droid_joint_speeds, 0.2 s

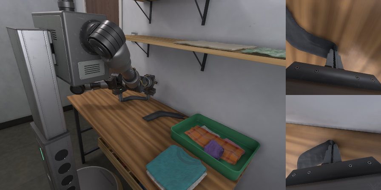R joints 40 -16 -13 41 -11 -66 17, 654 14 16, 23 21 -95, 24 -96 -15, 4. L joints 12 6 -38 97 52 -100 -109, 462 149 14, 16 -2 -99, -98 10 -16, 3. Torso joints 850. Base. Camera -268 -745 585, 68 61 -41, 68 -73 5

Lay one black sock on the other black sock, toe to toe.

[-0.05, 0.01, 0.02, 0.22, -0.05, -0.17, 0.00, 1.00, 0.07, 0.09, -0.13, 0.11, 0.00, -0.14, 0.14, 1.00, 0.000, 0.000, 0.000, 0.00]
